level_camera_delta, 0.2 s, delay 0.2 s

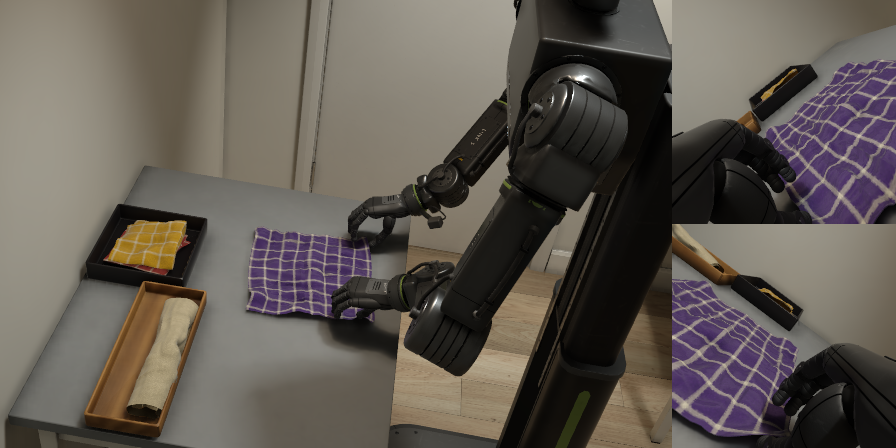R 171 1079 1287, -32 94 -11, -95 -31 10, 26, tips 13 20 104, 17 59 105, 3 59 105, -11 60 102, -23 61 92. L 143 1077 1084, -27 94 19, 92 31 -23, 25, tips 13 -21 105, 18 -58 106, 3 -58 105, -11 -58 102, -23 -60 92. Base. Camera 1111, 7 63 77, 99 -11 0

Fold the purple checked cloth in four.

R521497497500500500511t500494500i500505500m500505500r500505500l500505500 L521496497500500500511t500506500i500494500m500494500r500494500l500494500
